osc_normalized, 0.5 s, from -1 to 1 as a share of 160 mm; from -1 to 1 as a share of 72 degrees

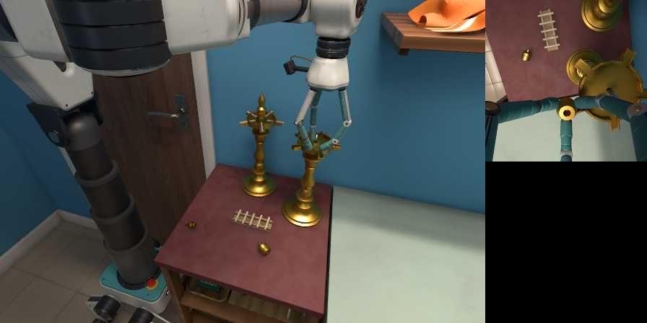R 630 89 308, 1 -1 -100, 67 74 0, 21, tips 0 -16 198, 15 9 199, -14 9 199. Camera 619 -446 638, -24 76 -60, 95 30 -1

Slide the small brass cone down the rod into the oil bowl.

[0.008, 0.232, 0.009, 0.000, 0.000, 0.000, 0.93, 0.000, 0.000, 0.000, 0.001, -0.011, 0.004, 0.000, 0.000, 0.000]
